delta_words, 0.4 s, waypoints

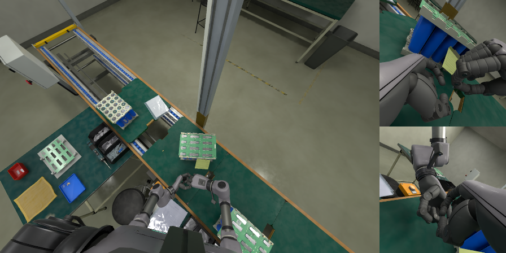R 15 922 -37, -36 92 13, -90 -38 21, 0, tips 16 38 108, 21 52 109, 5 44 69, -12 42 60, -27 39 55. L 15 953 -35, 94 34 -4, 2 -17 -99, 7, tips 15 -31 109, 22 -62 110, 5 -44 74, -11 -40 66, -27 -37 60. Base. Camera 1829, 0 93 36, 100 0 0

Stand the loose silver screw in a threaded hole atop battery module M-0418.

R right 1 up 4 cw 1t500501500i500498499m500500501r500500500l500500500 L down 1 open 1t500500500i500500500m500500499r500500499l500500500 B500500500
